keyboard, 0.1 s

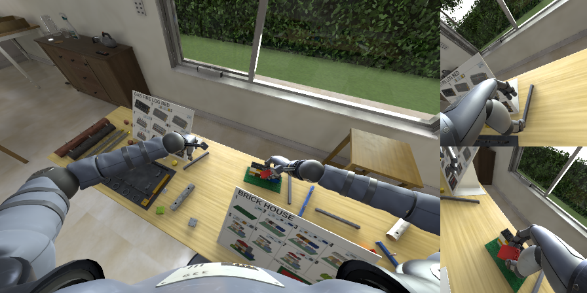R 218 626 342, -26 97 -4, -13 1 99, 25, tips 14 27 124, 24 67 125, 6 67 125, -10 42 56, -22 42 51. L -131 598 438, 0 100 0, -11 0 -99, 54, tips 15 -12 124, 24 -81 126, 6 -81 125, -10 -40 66, -21 -39 60. Base. Head 0 52. Camera 766, 0 78 62, 100 0 0

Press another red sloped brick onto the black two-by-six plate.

R> a4 r1 w10 e4 x15
